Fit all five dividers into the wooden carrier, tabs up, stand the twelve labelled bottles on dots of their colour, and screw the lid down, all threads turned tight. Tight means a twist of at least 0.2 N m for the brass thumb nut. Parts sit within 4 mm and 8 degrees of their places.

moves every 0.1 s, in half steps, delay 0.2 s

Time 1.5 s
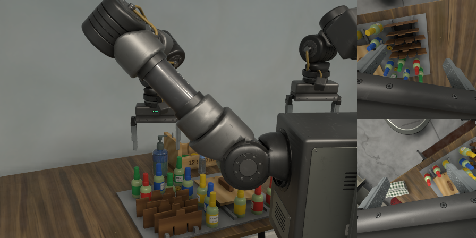C517 R589586501500600500400500495110e653508501 L483604509500600500400500495110e467515450

hold
R500498500 L500498500
R500490500e500490500 L500490500e500490500
R500480500e500480500 L500480500e500480500
R500470500e500470502 L502470500e500470500
R502464498e500462500 L502462498e500462500
R502454498e500456498 L500454498e500456498
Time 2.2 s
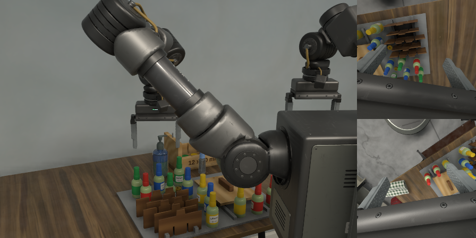C517 R588584501500600500400500495110e653506501 L483602509500600500400500495110e467513450

R500446500e502452494 L500446500e504452496
R500446500e502454494 L500448500e504454498
R500454500e500456498 L500454500e502456500
R500458500e500458502 L500458500e500456500
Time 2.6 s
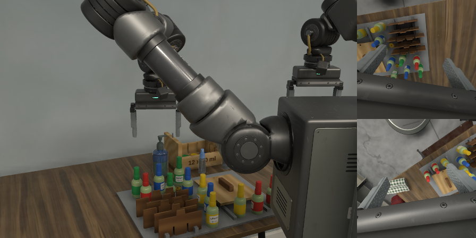C517 R588575501500600500400500495110e653497500 L483593509500600500400500495110e468504449

R500458500e500458502 L500458500e500456500
R502460500e500458502 L500460500e498458502
R502458500e500456500 L500456500e498458502
R500456500e500456500 L502454500e500456500
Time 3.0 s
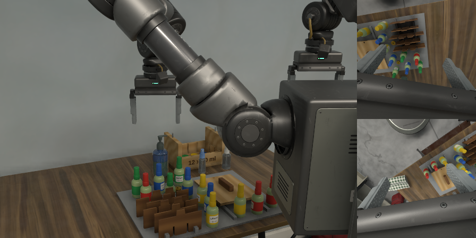C517 R588566501500600500400500495110e653488500 L483584509500600500400500495110e468495449

R500456500e500456500 L502456500e500456500
R500456500e500456500 L500456500e500456500
R500458500e500456500 L500458500e500456500
R500456500e500456500 L500456500e500456500
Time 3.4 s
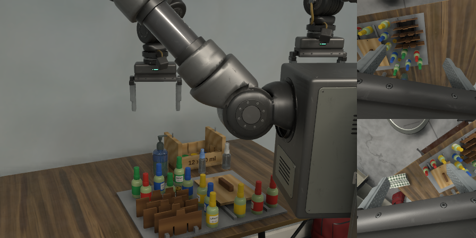C517 R588557501500600500400500495110e653479500 L483575509500600500400500495110e468486449

R500454500e500456500 L500454500e500456500
R502456500e500458502 L500456500e500458500
R502458498e500458500 L502458500e500458500
R500458500e500458500 L502458500e500458500
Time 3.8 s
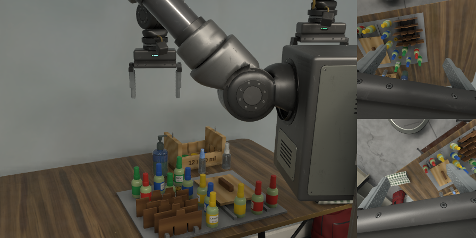C517 R588547501500600500400500495110e653469500 L483565509500600500400500495110e468477449

R500458500e500458500 L500458500e500458500
R500460500e500458500 L500460500e500458500
R500458500e500458500 L500458500e500458500
R500458500e500458500 L500458500e500458500
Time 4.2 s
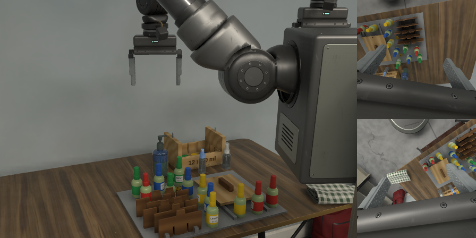C517 R588538501500600500400500495110e653461500 L483557509500600500400500495110e468468449

R502460500e500458502 L500458500e498458500
R502458500e500458502 L502458500e498458500
R500460500e500458502 L502460500e498458502
R500468500e498462506 L500468498e496462504
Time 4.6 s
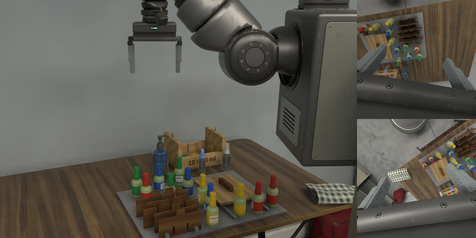C517 R589530501500600500400500495110e653452500 L483548509500600500400500495110e468460449

R500478500e498472506 L500478498e496472502
R500488500e500486504 L500488500e498486502
hold
hold
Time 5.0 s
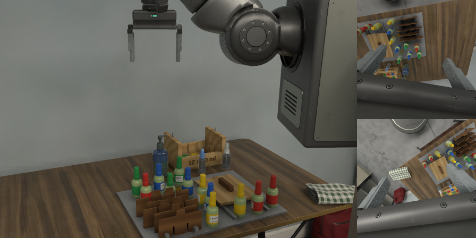C517 R589523501500600500400500495110e653444501 L483541508500600500400500495110e467452450

hold
hold
B502500503
B506500512
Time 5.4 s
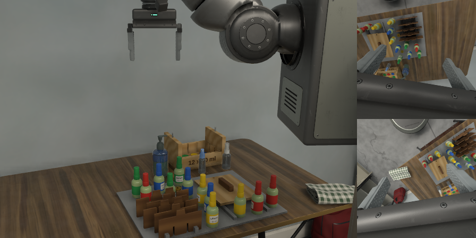C517 R588523501500600500400500495110e653444501 L483541509500600500400500495110e467451450

B513500525
L498502502 B520501539
B527501551
R494500504 L494502502 B532502560
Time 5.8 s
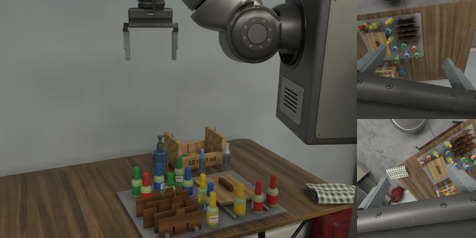C517 R585522503500600500400500490110e650444505 L480540506500600500400500490110e466451448

R494500502 B536502568
B538503573
B539503575
B540503577
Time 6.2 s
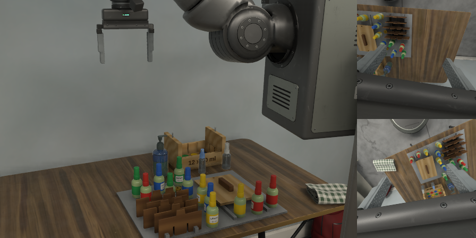C517 R567523514500600500404500472110e633444526 L463541496500600500404500472110e462451437

B540503574
B537503570
B533502562
B528502553
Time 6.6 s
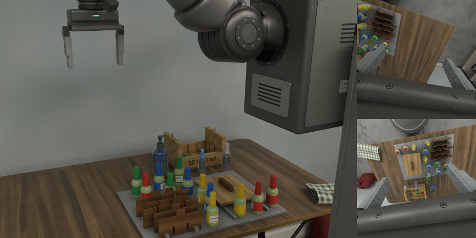C517 R545523521500600500413500451110e606444548 L447541480500600500413500451110e460451422

R506498496 B523501543
B517501531
L504498500 B510501518
B503501509
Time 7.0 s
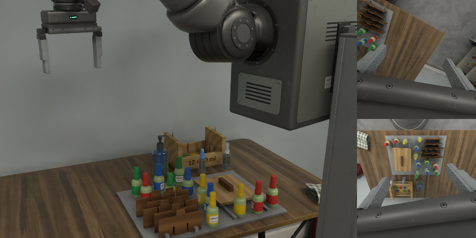C517 R529523523500600500421500438110e584444559 L439541468500600500421500438110e460452411

L504498502 B500501510
R506498500 B499501522
B500501537
R498500496 B500501549
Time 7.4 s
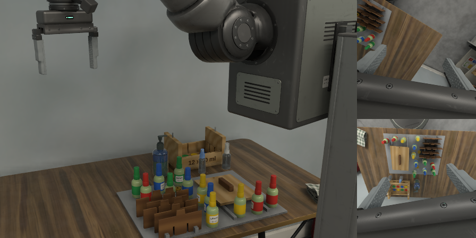C517 R526523523500600500423500436110e578444562 L438541465500600500424500436110e460451409

R494500494 L496502494 B500501558
B500501565
B500501573
L504498498 B500501576
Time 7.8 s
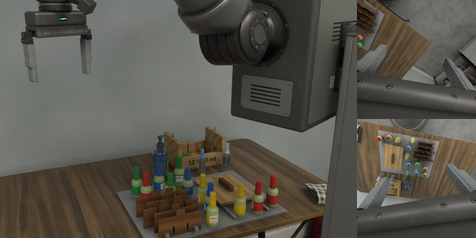C517 R518523513500600500434500425110e566444560 L439541443500600500434500425110e469451393

B499501577
B499501577
B499501576
B500501571
